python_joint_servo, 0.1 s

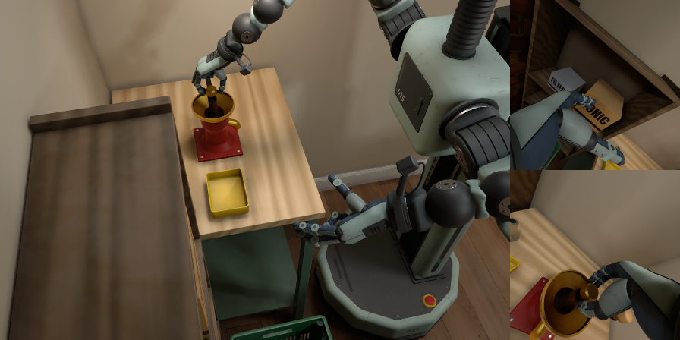R joints 147 13 19 105 29 -5 1, 568 -209 1007, 1 1 -100, 98 -20 0, 33, tips 13 17 105, 20 62 105, 5 62 105, -9 34 55. L joints 157 94 72 128 68 -2 35, 451 312 1197, 57 -79 -22, -71 -61 35, 81, tips 13 11 103, 20 -89 104, 5 -89 105, -9 -33 56. Torso joints 700. Base. Camera 623 716 1833, -11 -61 -78, -98 20 -2
right.servo_j([2.571, 0.231, 0.326, 1.833, 0.501, -0.088, 0.011])
right.gripper.move(0.033)
right.move_thumb(0.013, 0.017, 0.105)
right.move_index(0.020, 0.062, 0.105)
right.move_middle(0.005, 0.062, 0.105)
right.move_ring(-0.009, 0.034, 0.055)
left.servo_j([2.744, 1.641, 1.254, 2.240, 1.184, -0.042, 0.607])
left.gripper.move(0.081)
left.move_thumb(0.013, 0.011, 0.103)
left.move_index(0.020, -0.089, 0.104)
left.move_middle(0.005, -0.089, 0.105)
left.move_ring(-0.009, -0.033, 0.056)
torso.move(0.700)
base.move(0.000, 0.000, 0.000)

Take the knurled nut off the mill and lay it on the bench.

right.servo_j([2.513, 0.071, 0.385, 1.738, 0.759, -0.215, 0.433])
right.move_thumb(0.012, 0.017, 0.105)
right.move_middle(0.005, 0.063, 0.105)
left.move_thumb(0.013, 0.010, 0.103)
